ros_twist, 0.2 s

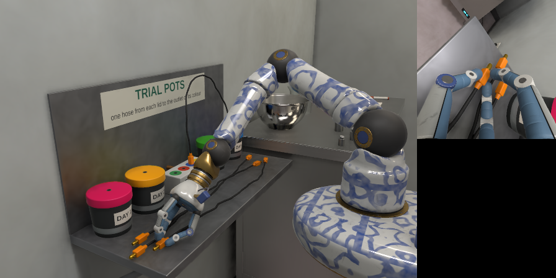R 471 285 21, 17 75 -64, 91 13 39, 16, tips 0 -16 147, 13 8 147, -14 9 147. Base. Camera 1 855 484, 49 -82 -29, -86 -51 -2

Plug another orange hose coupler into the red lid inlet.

twist: {linear: {x: 0.001, y: 0.000, z: -0.003}, angular: {x: 0.00, y: 0.00, z: 0.00}}
gripper: {position: 0.000}
thumb: {thumb_x: 0.000, thumb_y: 0.054, thumb_z: -0.024}
index: {index_x: -0.065, index_y: -0.039, index_z: -0.045}
middle: {middle_x: 0.063, middle_y: -0.035, middle_z: -0.042}
cmd_vel: {linear: {x: 0.000, y: 0.000}, angular: {z: 0.00}}
